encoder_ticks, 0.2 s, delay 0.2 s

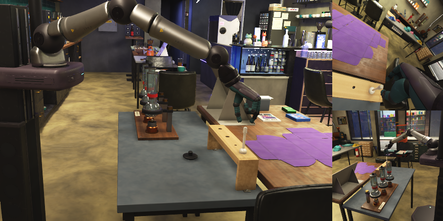R joints 20 72 17 44 -16 29 -4, 807 -151 240, 0 -1 -100, 100 -9 0, 14, tips 15 26 125, 15 67 125, 6 44 75, -10 40 66, -22 39 60. Torso joints 824. Base. Camera 597 -1229 544, -6 96 -26, 100 7 3
2278,2862,2243,2551,1869,2377,2007,14,15,26,125,15,67,125,6,44,75,-10,40,66,-22,39,60,824,0,0,2048

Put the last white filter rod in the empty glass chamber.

2273,2895,2238,2534,1871,2364,2012,14,15,26,125,15,67,125,6,43,75,-10,40,66,-22,39,60,824,0,0,2048
